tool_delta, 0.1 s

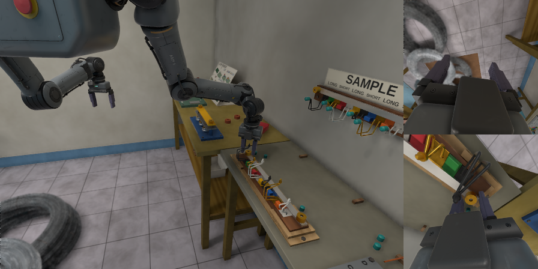R 214 512 829, 0 100 0, -91 0 42, 38. L -525 385 1087, 0 100 0, 99 0 -15, 94. Base. Camera 1387, 0 46 89, 100 0 0

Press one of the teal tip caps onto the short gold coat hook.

R500500498500499444500 L500500500 B500500500
